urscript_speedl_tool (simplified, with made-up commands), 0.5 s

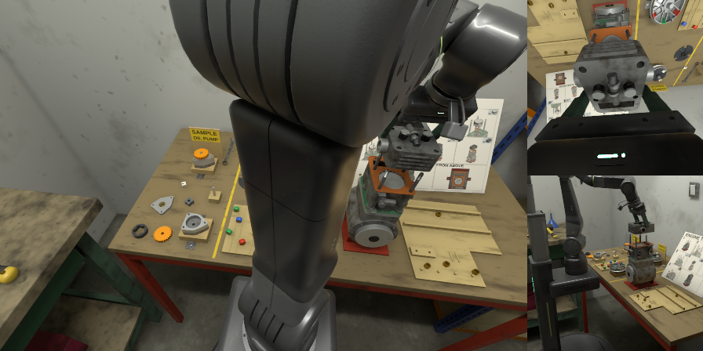R 314 330 447, 5 92 38, -99 0 14, 92. Base. Head 9 46. Camera 1517, 0 72 70, 100 0 0

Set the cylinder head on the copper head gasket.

speedl(in_tool([0.007, -0.002, 0.009, -0.01, 0.00, -0.02]), a=5)
rq_move(65)
set_base([0.000, 0.000, 0.000])
set_head([0.00, 0.00])
